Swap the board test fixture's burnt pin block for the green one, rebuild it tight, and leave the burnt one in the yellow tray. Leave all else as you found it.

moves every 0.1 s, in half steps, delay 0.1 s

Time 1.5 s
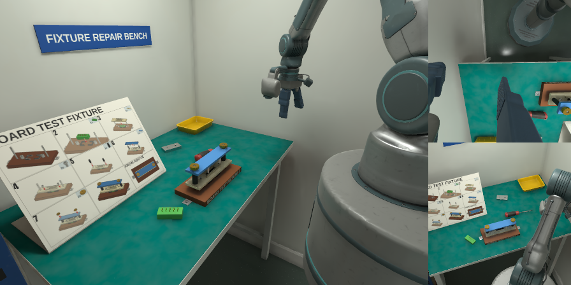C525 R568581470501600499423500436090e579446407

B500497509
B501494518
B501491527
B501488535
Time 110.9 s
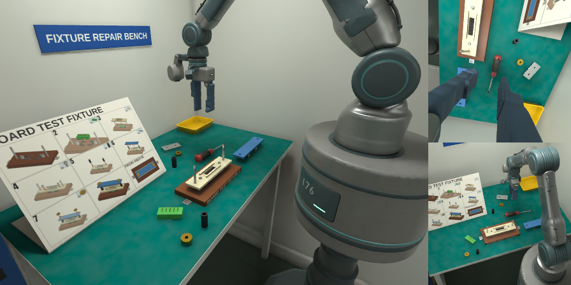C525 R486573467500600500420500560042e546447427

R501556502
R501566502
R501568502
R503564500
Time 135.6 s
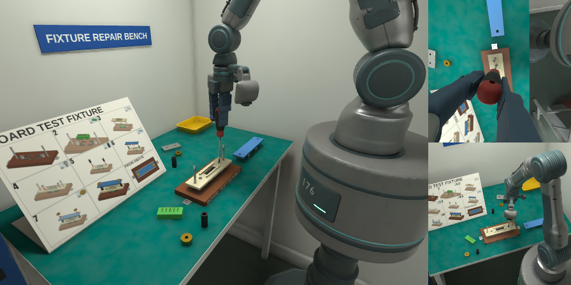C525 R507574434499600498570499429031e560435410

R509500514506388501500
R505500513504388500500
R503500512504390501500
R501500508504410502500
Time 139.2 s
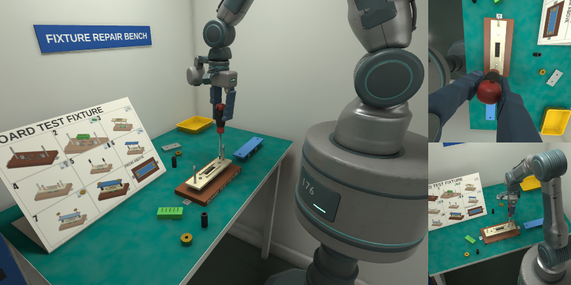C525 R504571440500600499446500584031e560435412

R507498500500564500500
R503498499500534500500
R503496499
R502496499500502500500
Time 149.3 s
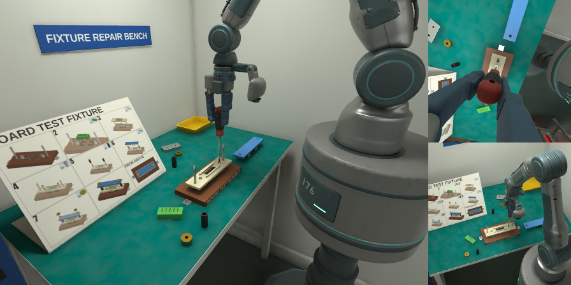C525 R507574435500600500593500463031e560435410

R505502509502392501500
R503502506502410502500
R502502502500432500500
R502502501500462500500
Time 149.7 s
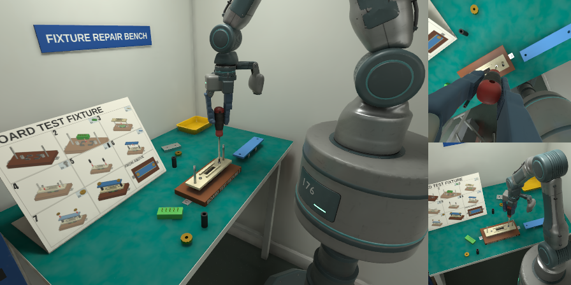C525 R508574437500600500595500531031e560435411

hold
hold
hold
R503492499
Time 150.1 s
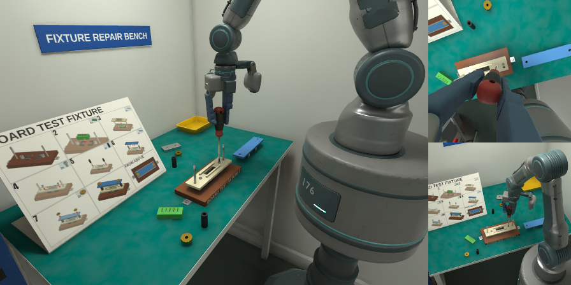C525 R508574438500600501591500541031e560435411

R503484499500504500500
R504484495500522500500
R505492489500546500500
R503496486499576502500
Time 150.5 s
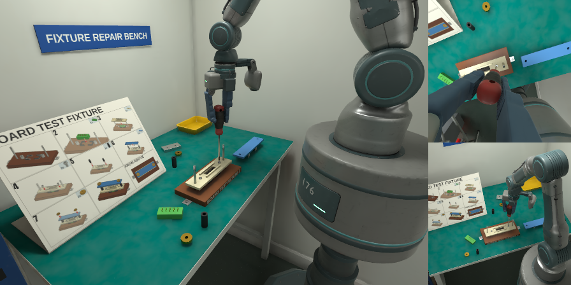C525 R508572437500600501595500531031e562434410

R500496485499598502500
R497496488498610500500
R495496488498612498500
R493496490498612501500
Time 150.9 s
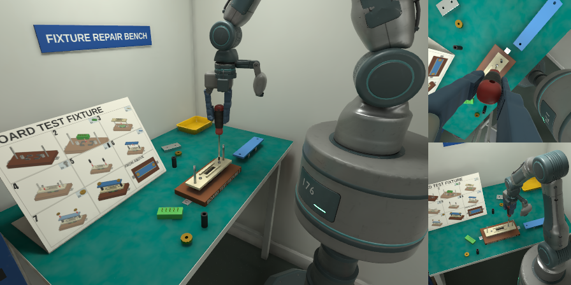C525 R507572435500600501592500462031e561434409

R491496491498610501500
R492496494498610501500
R491496498498612499500
R491496500500612500500
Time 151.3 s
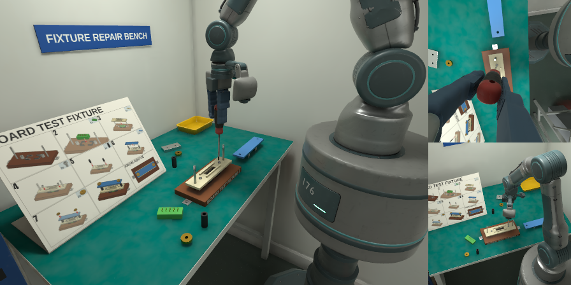C525 R505572433501600500536500407031e560434409

R489496501500612500500
R492496504500612502500
R493496505498612502500
R495496508498612501500
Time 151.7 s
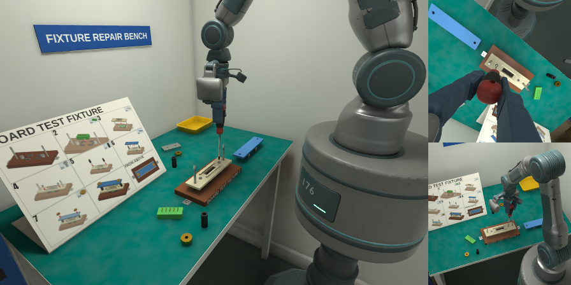C525 R502572434501600500457500410031e559435409

R496496509500612500500
R500496511500612500500
R502494511500612500500
R503494512500612500500
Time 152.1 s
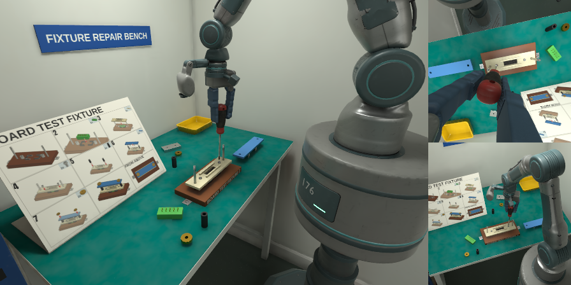C525 R501571436500600499405500470031e558435411

R506496511500612500500
R508496510500612500500
R512496508500612500500
R511496506500610500500
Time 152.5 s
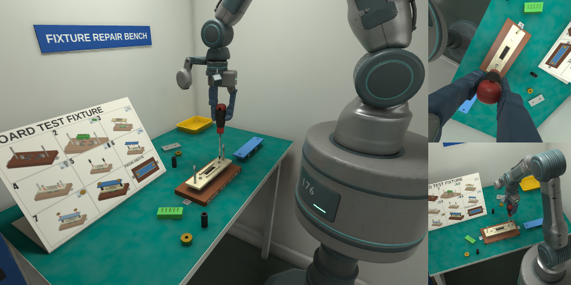C525 R502571439500600499413500549031e559435411

R511496502500608500500
R508496500501590499500
R507496500501564498500
R504496500500534500500
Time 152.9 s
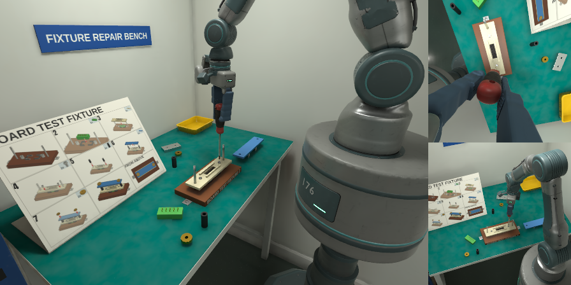C525 R504571440499600500465500594031e560435411

hold
R502498499500502500500
hold
hold
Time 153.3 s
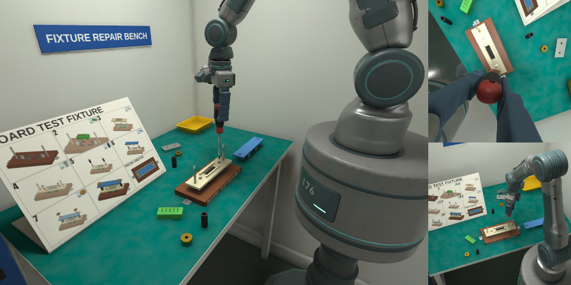C525 R504571440499600500474500597031e560435411

R502502501
R502510501
R500516500500502500500
R501514498500498500500
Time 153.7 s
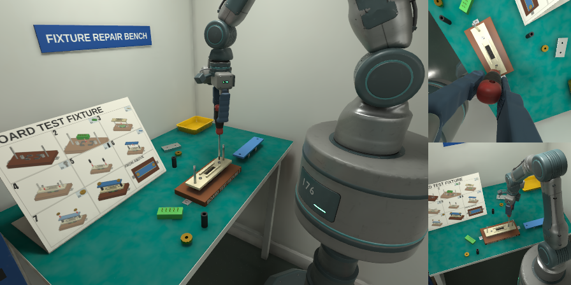C525 R504573440500600500474500597031e559436412

R499506498500478500500
R495502495499452502500
R492502491499422502500
R492500488501400503500
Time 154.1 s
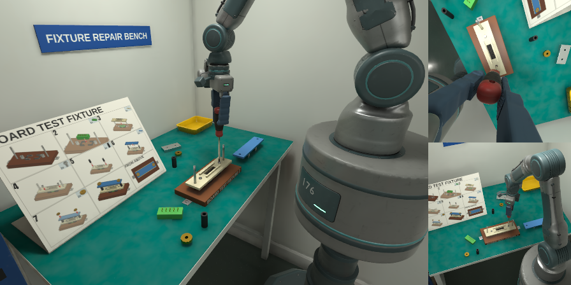C525 R503574440500600499453501588031e557437412

R494500487501390503500
R497500486499388501500
R500500486498388501500
R503500486498388501500
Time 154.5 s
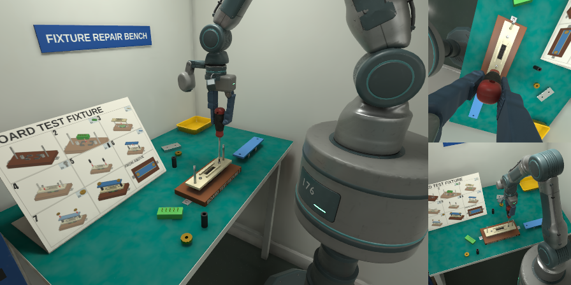C525 R501574437501600500404501529031e556437411

R505500487498386502500
R508500488498386500500
R511500488498388500500
R511500490500388500500
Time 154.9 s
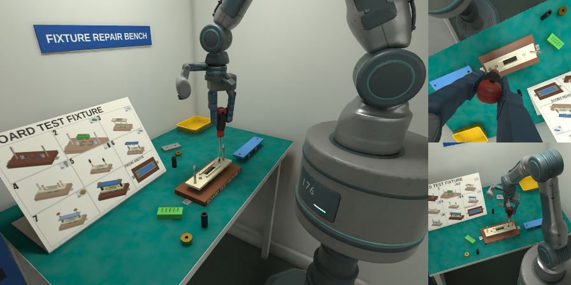C525 R501574435501600500413501450031e557436410

R513500492500386500500
R513500493500386500500
R514500496500388500500
R514500497502388499500
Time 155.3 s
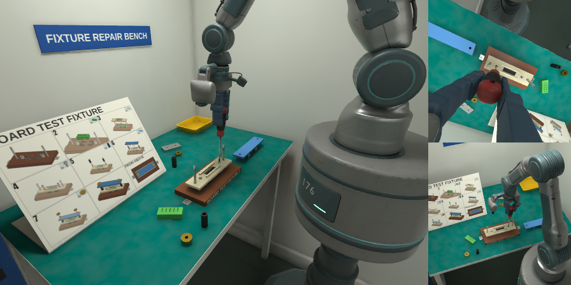C525 R503574434501600500476500403031e558435409

R514500500502388500500
R514500503502386500500
R513500506502386501500
R512500506502388501500
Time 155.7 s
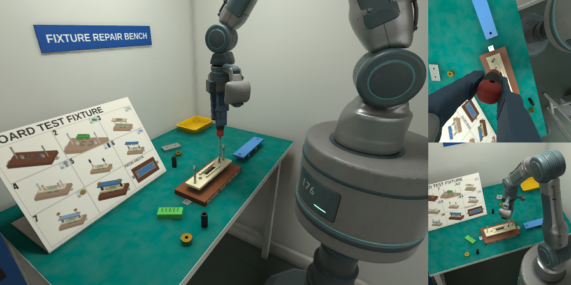C525 R506574434501600500555500416031e560435409

R511500509502388501500
R509500511501388502500
R507500510503388501500
R505500509502390501500
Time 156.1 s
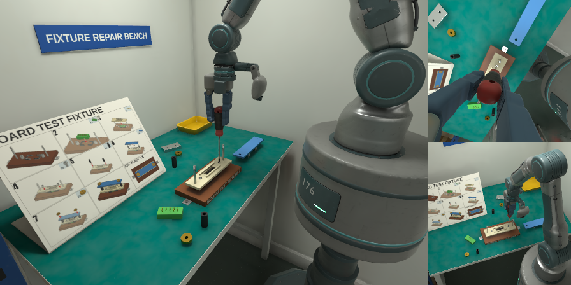C525 R507574436500600500598500482031e560435410

R503500506502410502500
R502500502502434500500
R502500499502464501500
hold
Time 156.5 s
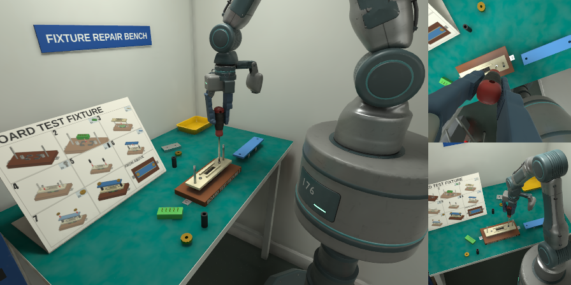C525 R507574437500600501592500539031e561435410

hold
R504500500497500501500
hold
hold
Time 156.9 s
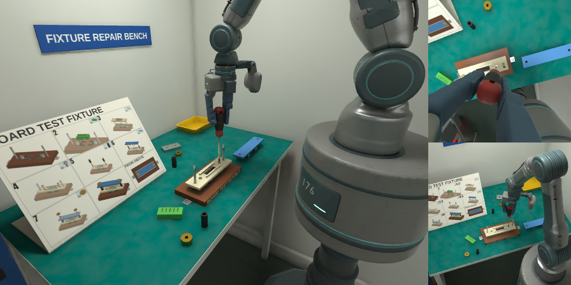C525 R508574437499600501591500541031e561434411

R502492501
R501484503498504499500
R501484498498522499500
R504490491500546500500
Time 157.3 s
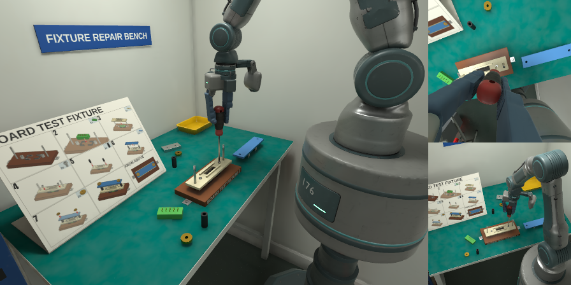C525 R507572438500600500592500539031e562434410

R503496486500576500500
R500496485499600502500
R497496486498610500500
R495496488498610500500
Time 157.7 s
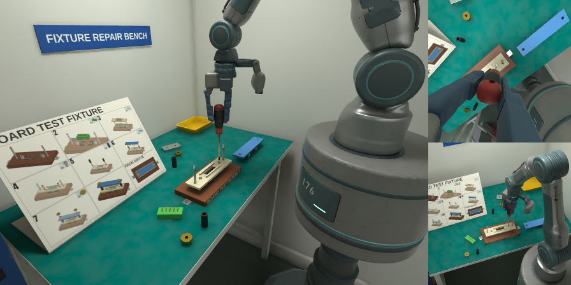C525 R507572435499600501598501481031e562434409

R493496490498610501500
R493496490498612501500
R492496494498612501500
R490496497499612502500
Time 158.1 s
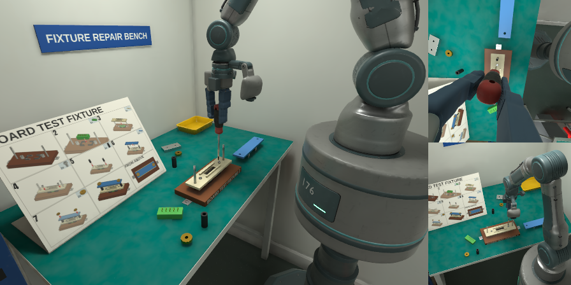C525 R505571434500600500554500416031e561434408

R489496499498612499500
R491496502498612499500
R492496506500612500500
R493496507500612502500
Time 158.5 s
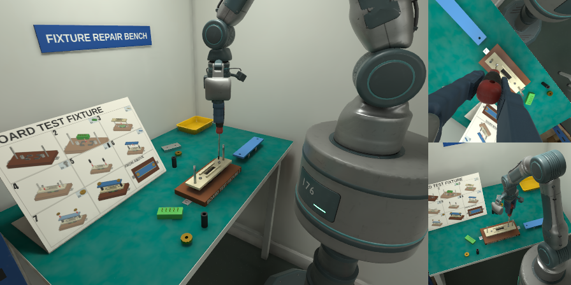C525 R503571434501600500476500403031e559435409

R495496508501612502500
R496494509500612500500
R498494510500612500500
R502496511500612500500
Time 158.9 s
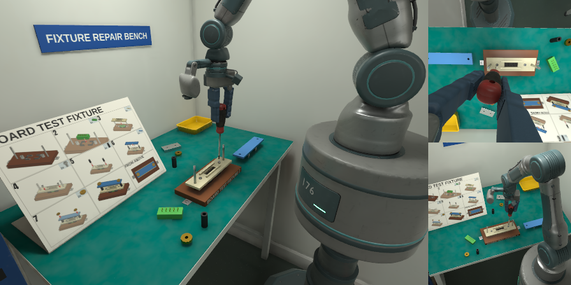C525 R501571436501600500413501451031e559435410

R504496511500612500500
R506496511500612500500
R508496510500610500500
R510496508500610500500
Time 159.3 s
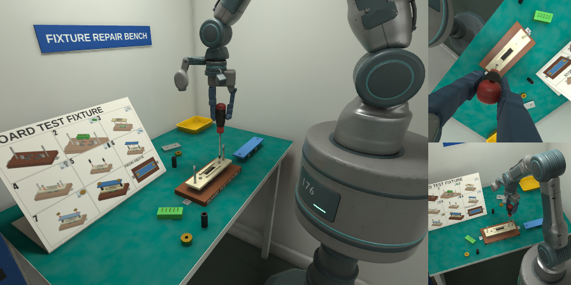C525 R501571438501600499405501530031e559435411

R511496506500612500500
R512496504500608500500
R510496501500590500500
R507496500500566500500
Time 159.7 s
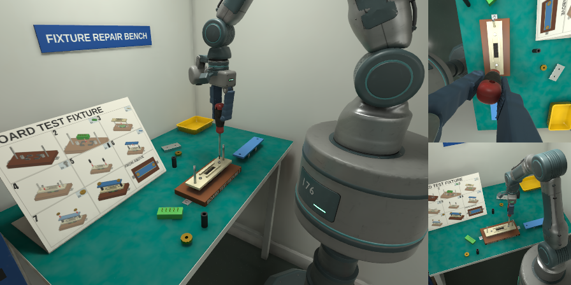C525 R503571440500600499453501589031e560435411

R504496500501536498500
hold
hold
hold
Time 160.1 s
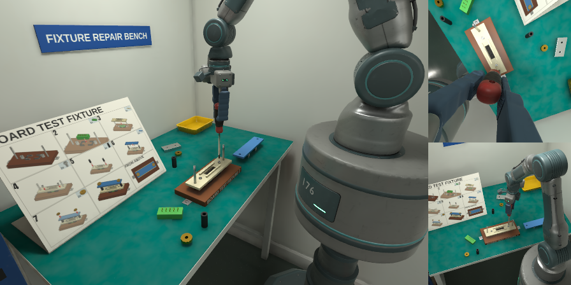C525 R504570440501600500475500597031e560435411

R503506497500500502500
R503514497
R502516499
R500514498500498500500
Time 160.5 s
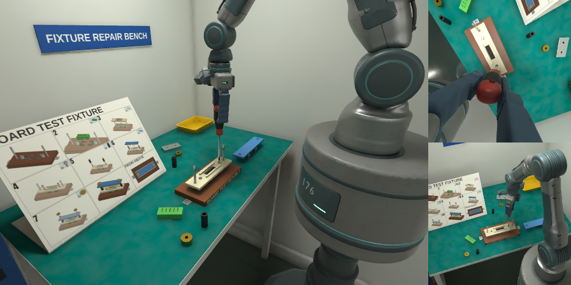C525 R504573440500600500475500597031e559436412

R497508495500478500500
R493502494500454500500
R492502491499424502500
R494502489499400502500
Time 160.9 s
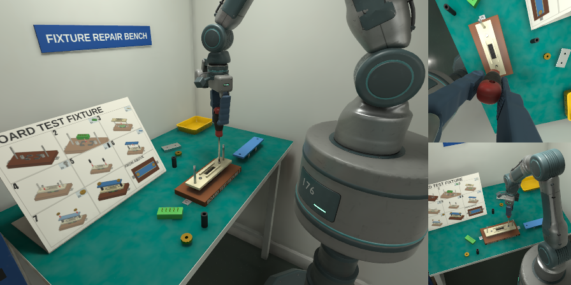C525 R502574439501600500446501584031e557437412

R495502485498390503500
R498502484499388501500
R501502484498388501500
R505502482498388501500
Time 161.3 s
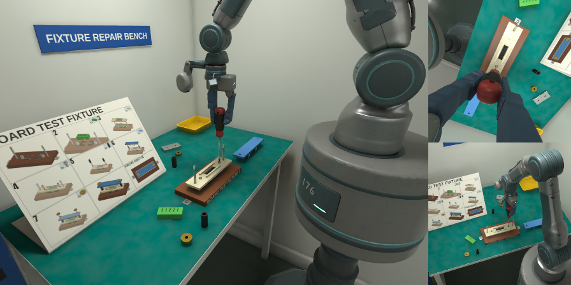C525 R501574437501600501402501520031e556436411

R509502484498388500500
R510502486498388500500
R512502488498388498500
R515502489499388497500
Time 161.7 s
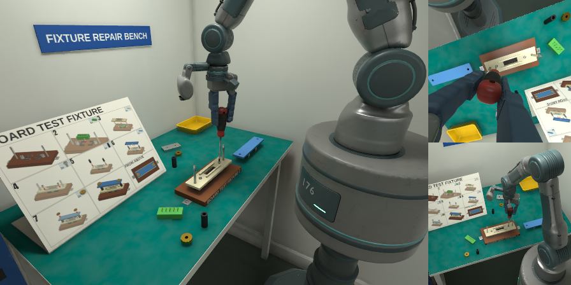C525 R502574434500600501417500444031e558436410

R517502492499388497500
R517502495500388497500
R518502498501388497500
R517502500501388497500
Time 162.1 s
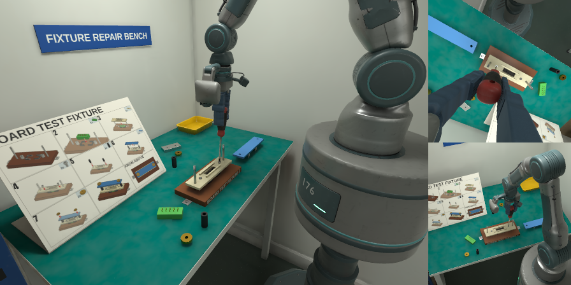C525 R504574433499600500484500401031e559435409

R517502503502388498500
R516502507502388498500
R514502510502388499500
R513500510504388497500
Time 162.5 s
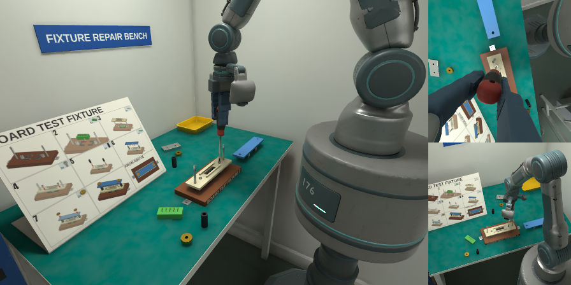C525 R507574434499600499560500420031e561434410

R509500512504388498500
R508500512504388499500
R505500513504390500500
R502500512504390501500
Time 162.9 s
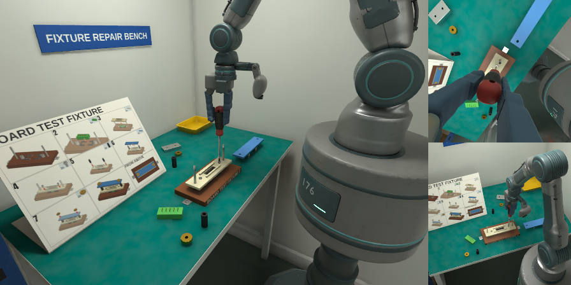C525 R508574437499600499599500488031e561435411

R500500512504388501500
R497500510504392500500
R498500506504410501500
R499500502504434502500
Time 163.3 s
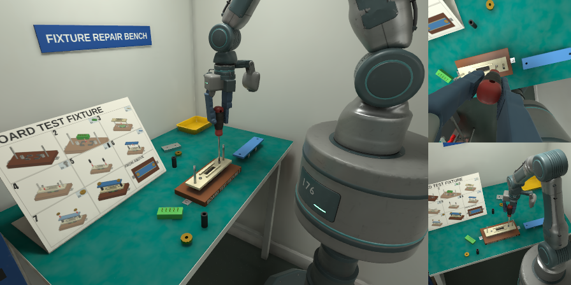C525 R507574439500600499582501558031e560435412

R502500501502464501500
R503500500
hold
hold
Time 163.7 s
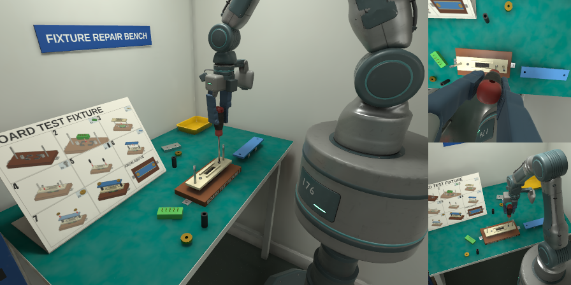C525 R507574439499600500571501570031e560435412

R503486497500504500500
R503476494500510500500
R501476490500528500500
R499484486500550500500
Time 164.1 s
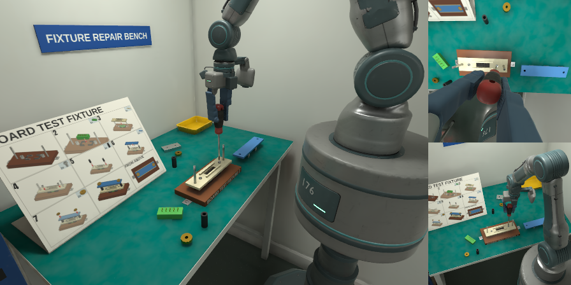C525 R507571438500600500578500563031e562434410

R496488479500574500500
R494490472500590500500
R494490469498600499500
R491492469498606500500
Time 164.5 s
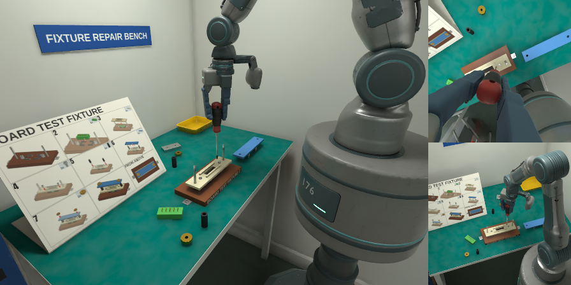C525 R505569433500600501600500507031e563433407

R488494469498610500500
R486496470498610500500
R485496469498608501500
R483498471498608501500
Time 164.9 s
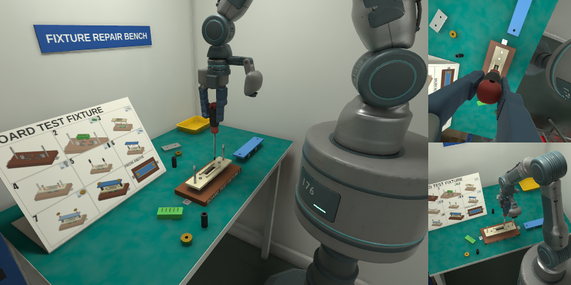C525 R502568427500600501575500434031e562433405

R482498474497610500500
R481498476497610500500
R480496477500608500500
R480496479500608500500
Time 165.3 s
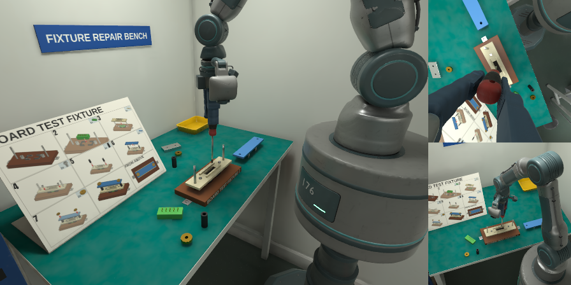C525 R497569422501600500505500400031e559434404

R481496483498610502500
R480498485498610502500
R480498486500608500500
R483498487500608500500
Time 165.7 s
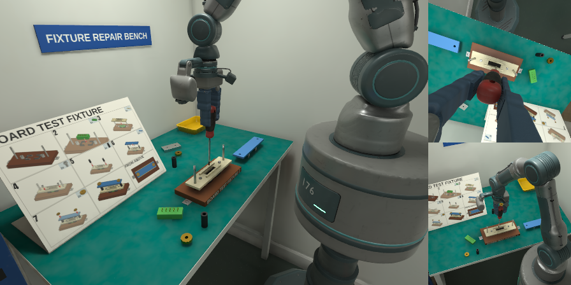C525 R493569419501600500432500426031e556435403

R485496490500608500500
R487496491499608502500
R489498491499608502500
R492500490500610500500
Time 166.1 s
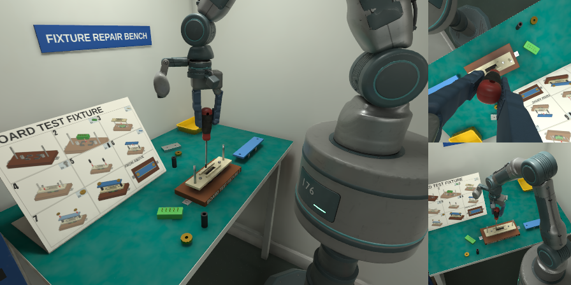C525 R489569417500600499400500496031e554436402

R492504490500610500500
R494506491500606500500
R497506493500596500500
R497504492500582500500
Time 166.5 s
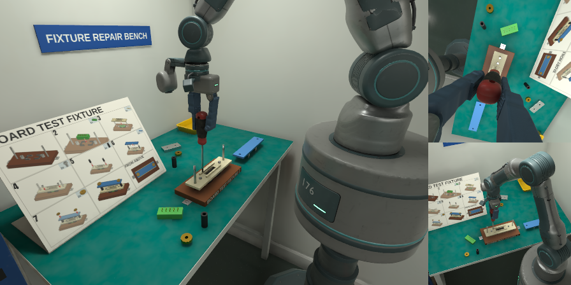C525 R487570416500600500425500566031e552437402

R499502493500560500500
R501502496500540500500
R502500497500520500500
R503498499500508500500
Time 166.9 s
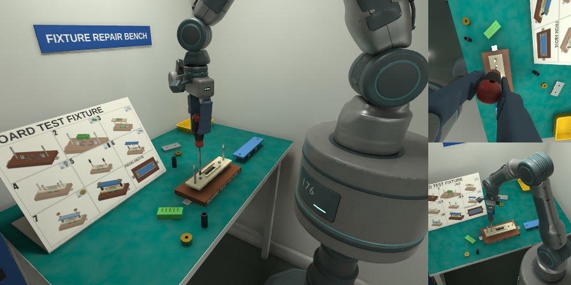C525 R487571415500600500450500586031e551437402

hold
hold
R503504499
R502512501
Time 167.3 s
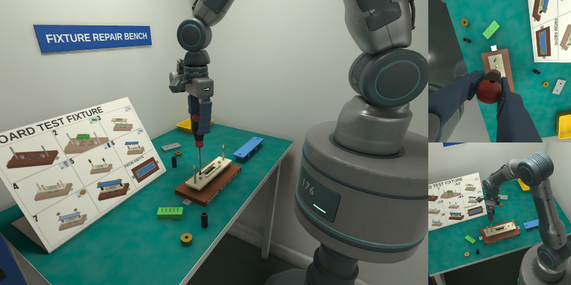C525 R487572415500600500450500587031e551438402

R502516501
R500514500500496500500
R500506496500478500500
R496502491500454500500
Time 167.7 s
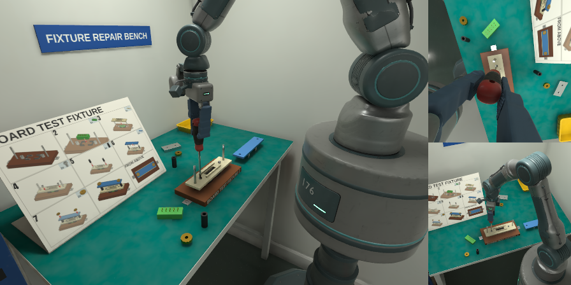C525 R487574415500600500445500584031e549439402

R496502488499424502500
R497502488499400502500
R501502486499388501500
R502500485498388501500
